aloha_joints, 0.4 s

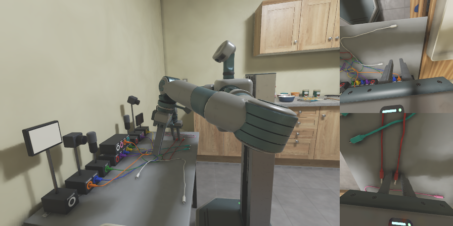R joints 89 38 -111 131 -101 90 16, 416 -225 816, -6 -27 -96, 98 -20 0, 30. L joints 111 91 -92 139 -88 92 -132, 403 440 1023, 27 0 -96, 0 100 0, 23. Torso joints 668. Base. Camera 235 1039 1301, 17 -96 -20, -99 -16 -6
[1.935, 1.585, -1.601, 2.430, -1.531, 1.610, -2.300, 0.18, 1.546, 0.670, -1.931, 2.290, -1.763, 1.569, 0.281, 0.24, 0.668, 0.000, 0.000, 0.000]

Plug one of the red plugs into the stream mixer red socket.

[1.934, 1.585, -1.602, 2.430, -1.531, 1.610, -2.299, 0.18, 1.546, 0.670, -1.930, 2.290, -1.762, 1.570, 0.280, 0.00, 0.668, 0.000, 0.000, 0.000]
